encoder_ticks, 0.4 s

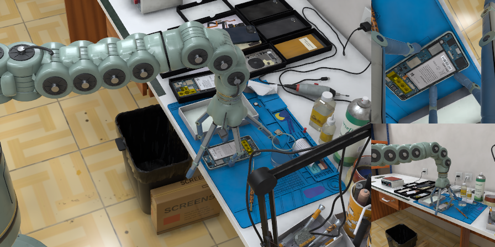R joints 12 31 1 -4 0 33 -105, 666 -150 13, 0 0 -100, -3 100 0, 73, tips 0 -43 191, 116 -38 184, 26 36 191, -24 33 191, -133 -43 170. Torso joints 52. Camera 134 -1015 1158, 30 62 -72, 91 -41 3
2187,2404,2057,2008,2050,2428,849,73,0,-43,191,116,-38,184,26,36,191,-24,33,191,-133,-43,170,52

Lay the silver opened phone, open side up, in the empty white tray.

2192,2400,2053,1999,2048,2443,851,57,0,1,176,121,-39,180,6,6,182,-4,3,181,-133,-43,170,36
